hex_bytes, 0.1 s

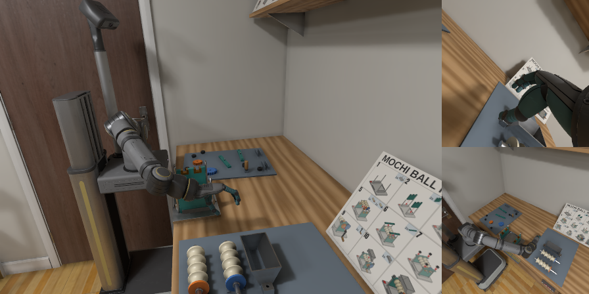R -5 453 660, 47 88 7, 87 -47 12, 55, tips 13 6 105, 20 73 106, 6 73 106. Base. Camera 1391, -2 37 93, 100 5 0

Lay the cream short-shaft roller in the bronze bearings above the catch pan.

8008008008008008005138008008008008008008008008007C76AD800
